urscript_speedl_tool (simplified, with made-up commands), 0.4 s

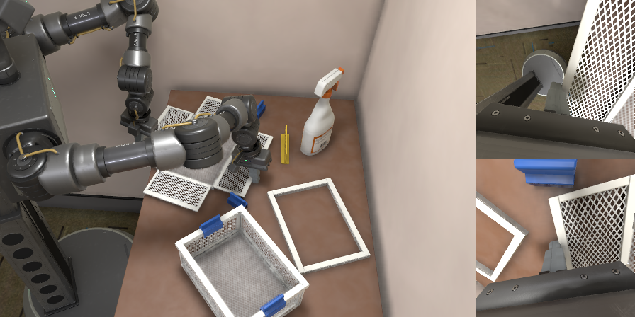R 70 1147 891, 17 98 -7, -91 19 37, 0. L -320 1147 1050, -17 98 7, 91 18 -37, 0. Base. Camera 1166, 1 76 65, 100 -1 0

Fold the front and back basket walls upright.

right: speedl(in_tool([0.000, -0.004, -0.065, 0.00, 0.00, 0.00]), a=5)
right: rq_move(255)
left: speedl(in_tool([0.001, -0.002, -0.067, 0.00, 0.00, 0.00]), a=5)
left: rq_move(255)
set_base([0.000, 0.000, 0.000])
